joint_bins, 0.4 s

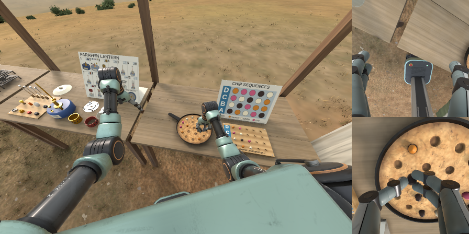R joints 16 9 84 9 -99 -67, 506 -299 79, 0 0 -100, 41 91 0, 5, tips 0 -12 144, 12 10 146, -12 10 146. L joints 48 -10 65 -8 -114 95, 628 152 267, 0 0 -100, 0 -100 0, 126, tips 0 75 145, 12 -74 147, -12 -74 147. Torso joints 859. Base. Camera 128 -17 793, 59 -14 -79, -23 -97 0

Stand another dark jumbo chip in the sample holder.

115 178 132 178 136 125 0 128 128 128 128 128 128 128 128 128 128 128 128 128 128 128 255 128 128 128 128 128 128 128 128 128 128 128 128 128
